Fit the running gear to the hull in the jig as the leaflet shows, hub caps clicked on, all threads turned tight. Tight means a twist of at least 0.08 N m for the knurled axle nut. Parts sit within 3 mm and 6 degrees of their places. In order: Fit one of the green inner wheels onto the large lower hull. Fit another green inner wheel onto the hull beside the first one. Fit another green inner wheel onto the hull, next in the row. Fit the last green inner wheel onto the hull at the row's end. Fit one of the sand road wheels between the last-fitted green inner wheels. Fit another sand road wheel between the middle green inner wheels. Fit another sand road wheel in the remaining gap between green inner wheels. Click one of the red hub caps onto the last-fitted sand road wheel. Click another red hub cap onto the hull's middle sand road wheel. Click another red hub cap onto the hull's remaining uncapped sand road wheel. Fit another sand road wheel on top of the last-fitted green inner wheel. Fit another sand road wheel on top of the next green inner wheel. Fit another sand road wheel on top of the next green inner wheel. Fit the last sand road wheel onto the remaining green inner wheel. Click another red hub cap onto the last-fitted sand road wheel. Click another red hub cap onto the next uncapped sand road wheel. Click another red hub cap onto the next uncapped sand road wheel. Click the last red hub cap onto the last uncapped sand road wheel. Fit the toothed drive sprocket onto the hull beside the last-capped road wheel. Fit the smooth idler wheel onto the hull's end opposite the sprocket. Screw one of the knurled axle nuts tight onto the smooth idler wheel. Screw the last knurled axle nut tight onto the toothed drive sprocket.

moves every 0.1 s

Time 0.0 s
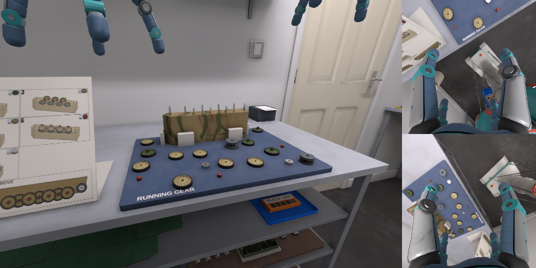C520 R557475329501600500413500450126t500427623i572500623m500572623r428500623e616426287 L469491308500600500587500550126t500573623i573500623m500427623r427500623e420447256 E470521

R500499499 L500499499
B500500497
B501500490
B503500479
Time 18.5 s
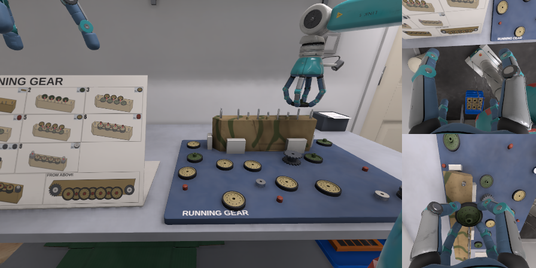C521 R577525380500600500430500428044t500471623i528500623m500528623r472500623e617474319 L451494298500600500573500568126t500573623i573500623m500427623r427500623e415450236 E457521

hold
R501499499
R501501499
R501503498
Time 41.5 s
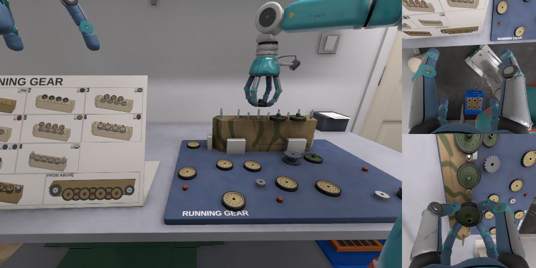C520 R548523381500600499430499429043t500472623i528500623m500529623r472500623e602472333 L451492300500600500574500567126t500573623i573500623m500427623r427500623e414448239 E457521

R501503499
R501502499
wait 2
R500499499
hold
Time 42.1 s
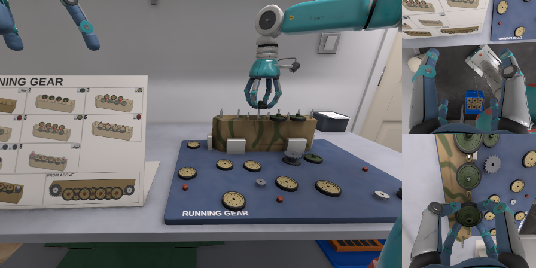C521 R546526379500600499431499428043t500472623i528500623m500529623r472500623e601475333 L451494298500600500573500568126t500573623i573500623m500427623r427500623e415450236 E457521

hold
R500500500
R500501500
R500502500
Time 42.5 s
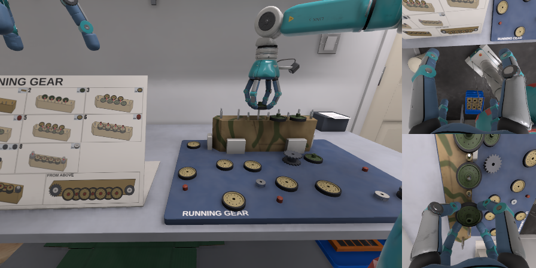C521 R546527379500600499431499428043t500472623i528500623m500529623r472500623e601475333 L451494298500600500573500568126t500573623i573500623m500427623r427500623e415450236 E457521

R501503499
R501504499
R501504499
R500504499
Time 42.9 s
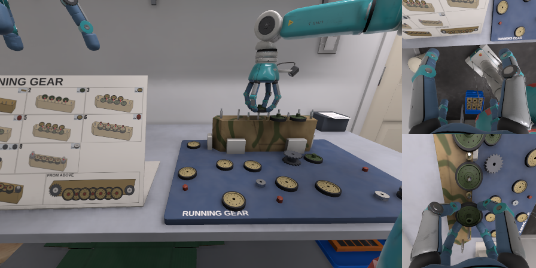C521 R546529379500600499431499428043t500472623i528500623m500529623r472500623e602476333 L451494298500600500573500568126t500573623i573500623m500427623r427500623e415450236 E457521

R500503499
R501503499
R501504499
R501504499
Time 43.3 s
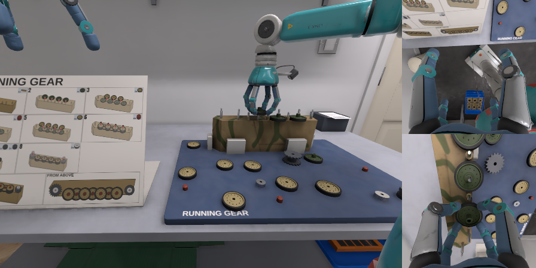C521 R546531379500600499431499428043t500472623i528500623m500529623r472500623e602477333 L451494298500600500573500568126t500573623i573500623m500427623r427500623e415450236 E457521

R501504499
R501504499
R501504499
R501504499
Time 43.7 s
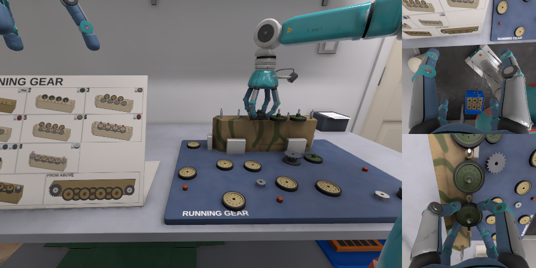C520 R548532380500600499430499429043t500472623i528500623m500529623r472500623e603476333 L451492300500600500574500567126t500573623i573500623m500427623r427500623e414448239 E457521

R501504499
R501503499
R501503499
R501504499
